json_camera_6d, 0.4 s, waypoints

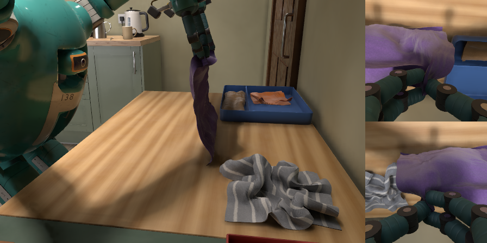R 40 -151 683, 33 91 26, 16 -32 93, 0, tips 0 -4 141, 12 7 144, -12 2 143. L 68 -203 833, 32 91 26, 17 -32 93, 0, tips 0 6 143, 12 -9 145, -12 -8 145. Base. Camera 318, -1 -95 -32
{"right": {"position": [0.040, -0.151, 0.683], "rotation": [-0.932, 0.261, 0.253, 0.163, -0.322, 0.933], "gripper": 0.000, "thumb": [0.000, -0.004, 0.141], "index": [0.012, 0.007, 0.144], "middle": [-0.012, 0.002, 0.143]}, "left": {"position": [0.068, -0.203, 0.833], "rotation": [-0.931, 0.258, 0.258, 0.169, -0.323, 0.931], "gripper": 0.000, "thumb": [0.000, 0.006, 0.143], "index": [0.012, -0.009, 0.145], "middle": [-0.012, -0.008, 0.145]}, "base": [0.000, 0.000, 0.000]}

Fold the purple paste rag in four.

{"right": {"position": [0.009, -0.138, 0.694], "rotation": [-0.940, 0.235, 0.246, 0.162, -0.326, 0.931], "gripper": 0.000, "thumb": [0.000, 0.017, 0.127], "index": [0.012, -0.012, 0.134], "middle": [-0.012, -0.013, 0.135]}, "left": {"position": [0.036, -0.191, 0.843], "rotation": [-0.940, 0.232, 0.252, 0.170, -0.322, 0.931], "gripper": 0.000, "thumb": [0.000, -0.018, 0.127], "index": [0.012, 0.014, 0.133], "middle": [-0.012, 0.013, 0.134]}, "base": [0.000, 0.000, 0.000]}
